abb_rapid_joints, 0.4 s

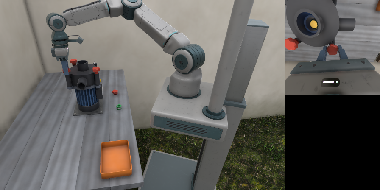R joints 27 60 74 84 -58 79 -163, 623 122 1021, 0 0 -100, -54 84 0, 36. Torso joints 561. Base. Camera 30 814 1401, 24 -82 -52, -96 -29 2
MoveAbsJ [27.4,60.0,73.7,84.5,-57.7,78.8,-163.4], vmax, fine, tool0;
g_MoveTo 36.4;
Set_torso [560.7];
Set_base [0.0,0.0,0.0];

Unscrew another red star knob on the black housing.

MoveAbsJ [27.2,59.5,73.1,84.4,-57.1,78.4,-159.7], vmax, fine, tool0;
g_MoveTo 47.4;
Set_base [-0.3,0.0,0.0];
